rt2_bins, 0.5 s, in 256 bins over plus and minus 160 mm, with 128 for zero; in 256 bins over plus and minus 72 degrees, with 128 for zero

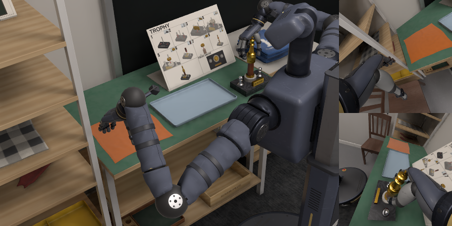R 470 -347 938, -30 16 -94, 42 91 2, 55, tips 15 12 124, 23 81 125, 6 82 126, -10 41 66, -22 39 60. L 407 454 1009, 0 0 -100, -100 0 0, 96, tips 15 12 123, 21 -106 124, 4 -106 125, -13 -107 122, -28 -104 102. Base. Camera -546 1112 1918, 59 -55 -59, -71 -70 -6

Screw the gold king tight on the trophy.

0 129 129 128 128 128 160 109 128 128 128 128 128 128 128 128 128 128 128 128 128 128 128 128 128 128 128 128 128 0 128 128 128 128 128 128 128 128 128 128 128 128 128 128 128 128 128 128
